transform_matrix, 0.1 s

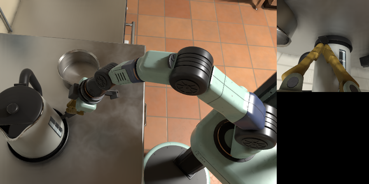R 308 -387 82, 36 -34 -87, 69 73 0, 0. Camera 417 -75 776, -38 -28 -88, -73 68 9
matrix: -0.628 0.688 0.363 0.308 0.597 0.726 -0.342 -0.387 -0.499 0.001 -0.867 0.082; gripper: 0.000

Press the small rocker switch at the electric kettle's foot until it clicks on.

matrix: -0.629 0.688 0.363 0.311 0.596 0.726 -0.343 -0.390 -0.499 0.001 -0.867 0.074
